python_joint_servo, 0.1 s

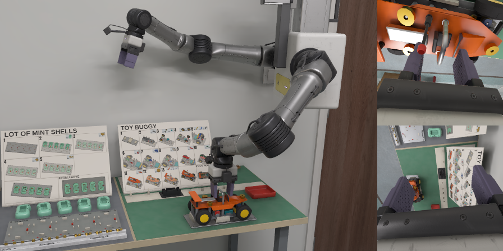R joints 92 -4 -55 43 58 -98 20, 703 20 1334, 29 11 -95, 34 -94 0, 94. L joints 54 51 -99 119 51 -71 1, 340 222 891, 0 0 -100, -97 -26 0, 49. Torso joints 487. Base. Camera 516 1584 1496, -4 -97 -25, -100 3 2
right.servo_j([1.607, -0.077, -0.961, 0.746, 1.008, -1.704, 0.352])
right.gripper.move(0.094)
left.servo_j([0.951, 0.898, -1.736, 2.077, 0.883, -1.234, 0.025])
left.gripper.move(0.049)
torso.move(0.487)
base.move(0.000, 0.000, 0.000)

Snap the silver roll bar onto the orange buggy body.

left.servo_j([0.955, 0.902, -1.735, 2.080, 0.887, -1.236, 0.023])
